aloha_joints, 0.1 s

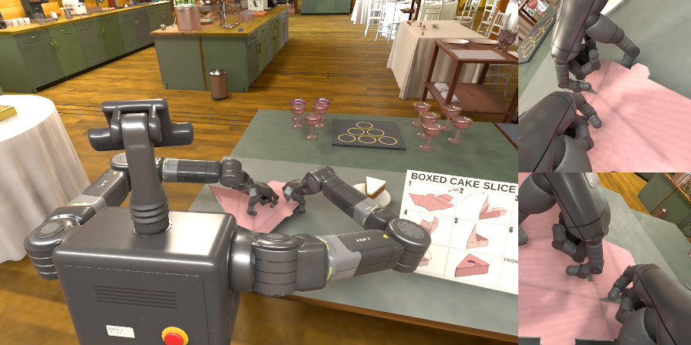R joints 71 63 -63 106 73 -51 6, 548 -251 791, 8 5 -100, 82 57 9, 37, tips 15 11 112, 15 83 113, 6 43 74, -10 40 66, -21 39 60. L joints 97 6 -96 86 64 -51 39, 519 -150 785, 1 -1 -100, -64 77 -1, 36, tips 15 -11 112, 15 -82 113, 6 -43 75, -10 -40 66, -22 -39 60. Torso joints 169. Base. Camera -343 -259 1508, 83 12 -54, 12 -99 -3
[1.693, 0.102, -1.681, 1.494, 1.118, -0.895, 0.680, 0.38, 0.015, -0.011, 0.112, 0.015, -0.082, 0.113, 0.006, -0.043, 0.075, -0.010, -0.040, 0.066, -0.022, -0.039, 0.060, 1.233, 1.105, -1.106, 1.853, 1.276, -0.887, 0.108, 0.38, 0.015, 0.011, 0.112, 0.015, 0.083, 0.113, 0.006, 0.043, 0.074, -0.010, 0.040, 0.066, -0.021, 0.039, 0.060, 0.169, 0.000, 0.000, 0.000]

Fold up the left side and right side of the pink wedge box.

[1.686, 0.101, -1.685, 1.490, 1.112, -0.891, 0.679, 0.38, 0.015, -0.011, 0.112, 0.015, -0.082, 0.113, 0.006, -0.044, 0.075, -0.010, -0.040, 0.067, -0.021, -0.039, 0.060, 1.265, 1.056, -1.109, 1.834, 1.246, -0.943, 0.157, 0.38, 0.015, 0.012, 0.112, 0.015, 0.083, 0.113, 0.006, 0.044, 0.075, -0.010, 0.040, 0.066, -0.021, 0.039, 0.060, 0.169, 0.000, 0.000, 0.000]
